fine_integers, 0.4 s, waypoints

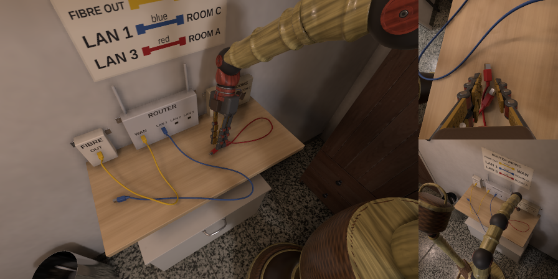R 503 368 41, -37 19 -91, 81 56 -21, 25. Camera 56 468 624, 62 -9 -78, -17 -99 -1
50306,36843,4073,-13096,-23780,95,2500

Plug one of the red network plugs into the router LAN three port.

49505,37138,2491,-13132,-23469,388,2
